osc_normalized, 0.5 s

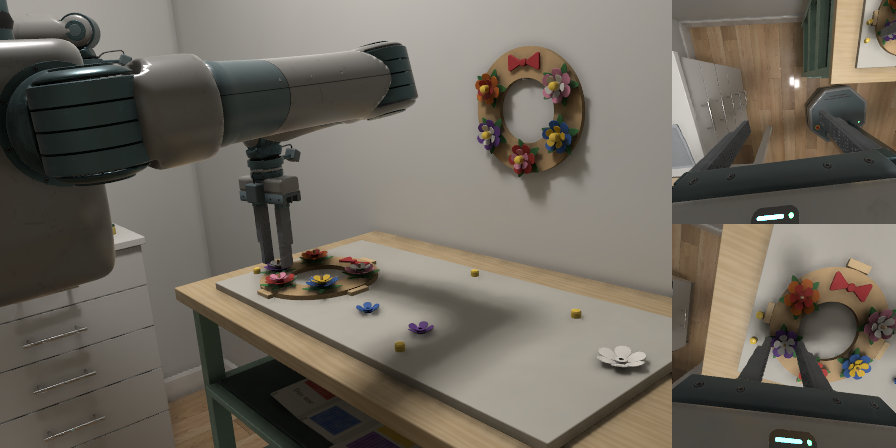R 519 105 53, 0 0 -100, 7 -100 0, 46. L 353 475 274, 0 0 -100, 0 -100 0, 128. Base. Camera -174 -881 401, 64 73 -23, 74 -67 -9

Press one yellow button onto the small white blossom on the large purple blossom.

[-0.042, 0.228, 0.151, -0.002, 0.004, -0.235, 0.28, 0.000, 0.000, 0.000, 0.000, 0.000, 0.000, -1.00, 0.000, 0.000, 0.000]
